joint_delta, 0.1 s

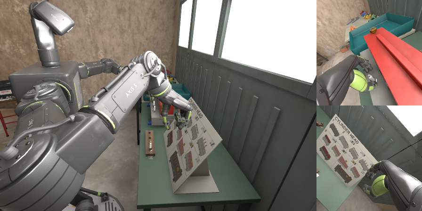R joints 103 81 -77 125 81 -84 44, 414 -327 1135, -1 0 -100, 100 1 -1, 25, tips 15 27 124, 24 67 126, 6 67 125, -10 40 66, -21 39 60. L joints 90 54 -108 85 50 -73 124, 585 422 922, 26 -7 -96, -26 -97 0, 36, tips 17 -19 125, 23 -69 125, 6 -70 125, -10 -40 66, -21 -39 60. Torso joints 448. Base. Camera 204 -731 1403, 32 86 -40, 94 -34 3

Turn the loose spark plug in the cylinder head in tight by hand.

R501499500500500499501501t500500500i500500500m500501500r500500500l500500500 L498512501490499511485494t498494499i500499500m500500500r500500500l500500499 B500500500
